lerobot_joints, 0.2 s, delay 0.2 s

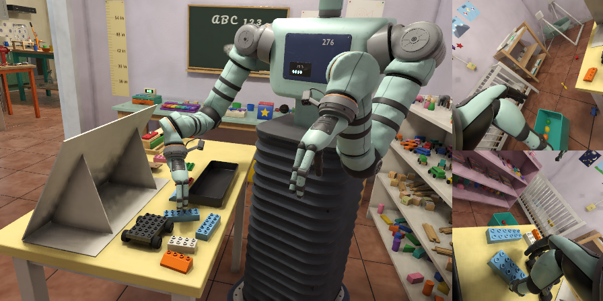R joints 14 25 -16 102 67 -81 -5, 438 -173 57, 0 0 -100, 64 77 0, 50, tips 13 8 105, 18 70 105, 4 71 105. L joints 29 -7 2 123 41 -137 52, 471 172 244, 0 0 -100, -100 0 0, 81, tips 13 10 103, 18 -89 104, 3 -90 105. Torso joints 275. Base. Camera 938 341 457, -75 -57 -33, -61 79 5
{"right_j1.pos": 13.9, "right_j2.pos": 25.5, "right_j3.pos": -15.9, "right_j4.pos": 101.6, "right_j5.pos": 67.1, "right_j6.pos": -80.8, "right_j7.pos": -5.3, "right_grip.pos": 62, "right_thumb_x.pos": 12.6, "right_thumb_y.pos": 8.2, "right_thumb_z.pos": 104.6, "right_index_x.pos": 17.7, "right_index_y.pos": 70.5, "right_index_z.pos": 105.2, "right_middle_x.pos": 3.5, "right_middle_y.pos": 71.1, "right_middle_z.pos": 104.8, "left_j1.pos": 28.7, "left_j2.pos": -6.5, "left_j3.pos": 2.4, "left_j4.pos": 122.5, "left_j5.pos": 41.3, "left_j6.pos": -136.6, "left_j7.pos": 51.8, "left_grip.pos": 100, "left_thumb_x.pos": 12.7, "left_thumb_y.pos": 10.3, "left_thumb_z.pos": 103.3, "left_index_x.pos": 17.8, "left_index_y.pos": -89.0, "left_index_z.pos": 104.3, "left_middle_x.pos": 3.4, "left_middle_y.pos": -89.5, "left_middle_z.pos": 105.2, "t1.pos": 275.3, "forward.pos": 0.0, "left.pos": 0.0, "turn_left.pos": 0.0}

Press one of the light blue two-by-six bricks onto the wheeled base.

{"right_j1.pos": 13.4, "right_j2.pos": 24.8, "right_j3.pos": -16.3, "right_j4.pos": 99.9, "right_j5.pos": 66.0, "right_j6.pos": -78.6, "right_j7.pos": -7.5, "right_grip.pos": 52, "right_thumb_x.pos": 13.1, "right_thumb_y.pos": 17.3, "right_thumb_z.pos": 104.1, "right_index_x.pos": 17.7, "right_index_y.pos": 64.3, "right_index_z.pos": 105.2, "right_middle_x.pos": 3.5, "right_middle_y.pos": 68.0, "right_middle_z.pos": 104.8, "left_j1.pos": 28.7, "left_j2.pos": -6.5, "left_j3.pos": 2.4, "left_j4.pos": 122.5, "left_j5.pos": 41.3, "left_j6.pos": -136.6, "left_j7.pos": 51.8, "left_grip.pos": 100, "left_thumb_x.pos": 12.7, "left_thumb_y.pos": 10.3, "left_thumb_z.pos": 103.3, "left_index_x.pos": 17.8, "left_index_y.pos": -89.0, "left_index_z.pos": 104.3, "left_middle_x.pos": 3.4, "left_middle_y.pos": -89.5, "left_middle_z.pos": 105.2, "t1.pos": 275.3, "forward.pos": 0.1, "left.pos": 0.0, "turn_left.pos": 0.0}
